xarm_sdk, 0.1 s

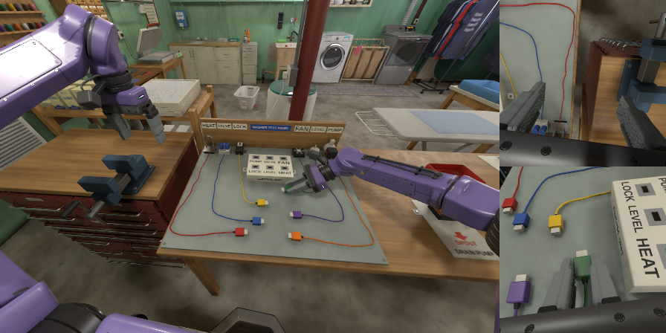R 548 -71 40, -14 78 -61, 98 21 4, 23. L 463 361 276, 0 0 -100, 0 100 0, 94. Base. Camera 132 13 525, 72 12 -69, 17 -99 0
right.set_servo_cartesian([548.4, -70.5, 39.7, 176.5, -52.5, 104.7])
right.set_gripper_position(206)
left.set_servo_cartesian([462.8, 361.3, 275.9, 180.0, -0.1, -180.0])
left.set_gripper_position(850)
base.move(0.0, 0.0, 0.0)

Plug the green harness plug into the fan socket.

right.set_servo_cartesian([556.1, -66.8, 66.6, 167.6, -42.3, 119.5])
right.set_gripper_position(2)
left.set_servo_cartesian([462.6, 361.9, 275.8, 180.0, 0.0, -180.0])
